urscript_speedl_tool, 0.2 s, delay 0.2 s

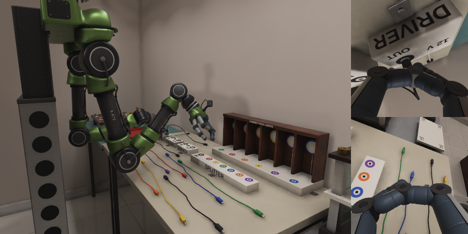R 132 244 864, 32 57 -76, -70 -40 -59, 0, tips 0 -11 146, 12 -22 97, -12 25 147. L -69 377 1460, 63 68 38, -13 -38 91, 0, tips 0 12 146, 12 21 98, -12 -25 146. Base. Camera 419, 0 19 98, 100 0 0

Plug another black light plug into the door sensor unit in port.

speedl(in_tool([-0.037, -0.102, -0.131, 0.00, 0.00, 0.00]), a=5) # right
rq_move(255) # right
set_thumb([0.000, 0.000, 0.000]) # right
set_index([0.000, 0.000, 0.000]) # right
set_middle([0.000, 0.000, 0.000]) # right
speedl(in_tool([0.018, 0.004, -0.170, 0.00, 0.02, 0.01]), a=5) # left
rq_move(255) # left
set_thumb([0.000, -0.008, -0.003]) # left
set_index([0.000, 0.000, 0.000]) # left
set_middle([0.000, 0.000, 0.000]) # left
set_base([0.000, 0.000, 0.00])
